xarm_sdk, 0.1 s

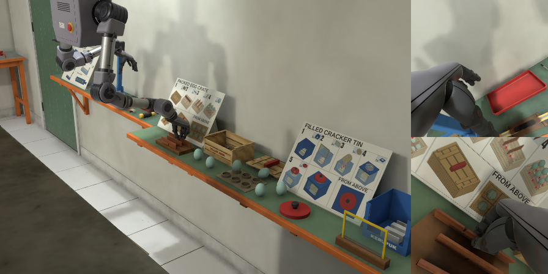R 327 -320 42, 0 0 -100, 100 -6 0, 0, tips 15 38 125, 21 53 126, 5 53 126, -11 40 66, -27 38 60. L 487 386 240, 0 0 -100, -100 0 0, 96, tips 15 12 123, 26 -105 124, 5 -106 125, -16 -106 122, -40 -102 103. Base. Camera -1111 -2113 956, 62 69 -37, 74 -67 0
right.set_servo_cartesian([326.9, -320.4, 41.7, 179.9, 0.2, 86.6])
right.set_gripper_position(3)
right.move_thumb(15.0, 37.6, 125.1)
right.move_index(20.9, 52.9, 125.8)
right.move_middle(5.0, 53.0, 125.8)
right.move_ring(-11.3, 39.9, 65.8)
right.move_little(-27.1, 37.7, 59.6)
left.set_servo_cartesian([487.1, 386.3, 240.5, -180.0, 0.0, -90.0])
left.set_gripper_position(850)
left.move_thumb(15.0, 12.0, 123.1)
left.move_index(25.9, -105.4, 124.4)
left.move_middle(5.0, -106.2, 125.3)
left.move_ring(-16.1, -106.3, 121.7)
left.move_little(-39.7, -102.0, 103.2)
base.move(0.0, 0.0, 0.0)

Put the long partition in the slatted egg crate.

right.set_servo_cartesian([326.9, -320.4, 46.7, 180.0, 0.2, 86.6])
right.set_gripper_position(0)
right.move_thumb(17.0, 56.6, 118.1)
right.move_index(19.9, 43.9, 121.7)
right.move_middle(5.0, 44.0, 120.8)
right.move_ring(-11.3, 39.7, 63.2)
right.move_little(-27.0, 37.7, 56.6)
left.set_servo_cartesian([486.9, 386.1, 240.4, -180.0, 0.0, -90.0])
base.move(0.0, -0.1, 0.0)
